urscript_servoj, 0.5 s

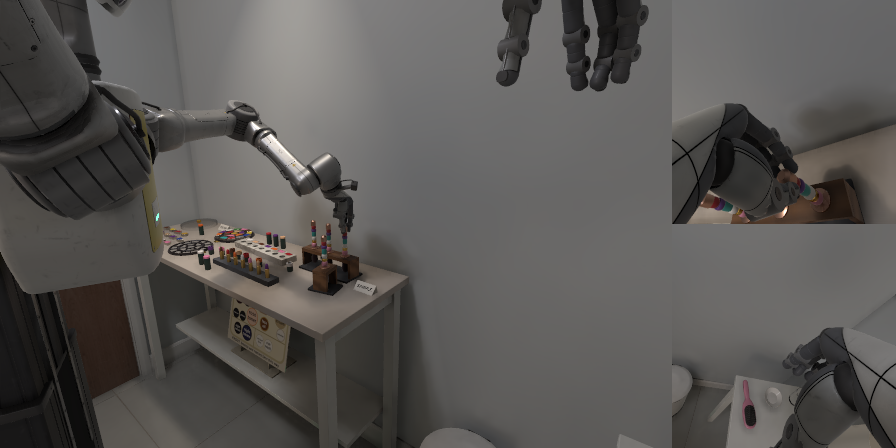R joints 26 125 -5 120 111 -60 33, 500 -454 1338, 0 0 -100, 100 0 0, 104, tips 9 -10 133, 25 112 135, 7 113 135, -11 113 131. L joints 81 63 -102 117 48 -80 127, 645 298 969, 0 1 -100, -71 -70 0, 7, tips 17 -40 133, 26 -64 135, 6 -63 134, -11 -44 67. Torso joints 780. Base. Camera 169 -697 1298, 39 88 -27, 91 -42 -2
servoj([0.4481, 2.1878, -0.0870, 2.0875, 1.9416, -1.0422, 0.5845]) # right
rq_move(0) # right
set_thumb([0.009, -0.010, 0.133]) # right
set_index([0.025, 0.112, 0.135]) # right
set_middle([0.007, 0.113, 0.135]) # right
set_ring([-0.011, 0.113, 0.131]) # right
servoj([1.4191, 1.1024, -1.7844, 2.0423, 0.8393, -1.4031, 2.2235]) # left
rq_move(237) # left
set_thumb([0.017, -0.040, 0.133]) # left
set_index([0.026, -0.064, 0.135]) # left
set_middle([0.006, -0.063, 0.134]) # left
set_ring([-0.011, -0.044, 0.067]) # left
set_torso([0.780])
set_base([0.000, 0.000, 0.0000])

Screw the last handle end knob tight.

servoj([0.4507, 2.1875, -0.1035, 2.0992, 1.9306, -1.0277, 0.5911]) # right
servoj([1.3765, 1.2981, -1.8540, 2.0375, 0.5976, -0.7317, 1.5137]) # left
rq_move(255) # left
set_thumb([0.018, -0.060, 0.126]) # left
set_index([0.024, -0.054, 0.131]) # left
set_middle([0.006, -0.053, 0.131]) # left
set_ring([-0.011, -0.045, 0.061]) # left
set_torso([0.785])
set_base([0.000, 0.000, -0.0002])
